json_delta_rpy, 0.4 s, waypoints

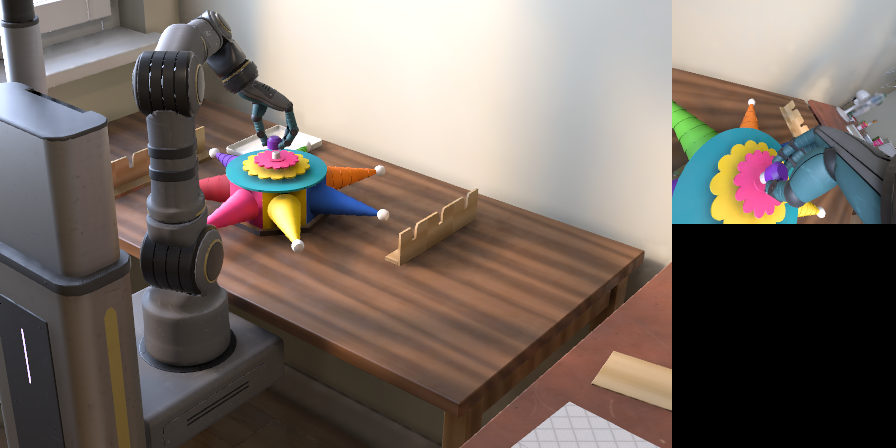R 382 116 138, 1 0 -100, 50 -86 1, 17, tips 12 23 104, 20 53 106, 5 53 105. Base. Camera -812 -1034 844, 68 57 -46, 65 -76 1

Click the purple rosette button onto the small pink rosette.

{"arm": {"position": {"x": 1.9, "y": -1.5, "z": -11.5}, "rotation": {"roll": -0.1, "pitch": -0.5, "yaw": 0.0}, "grip": 0.03, "thumb": {"thumb_x": 2.4, "thumb_y": 20.0, "thumb_z": -6.9}, "index": {"index_x": -2.2, "index_y": -13.8, "index_z": -4.9}, "middle": {"middle_x": -0.1, "middle_y": -8.9, "middle_z": -3.8}}, "base": {"forward": 0.0, "left": -0.2, "turn_left": 0.0}}
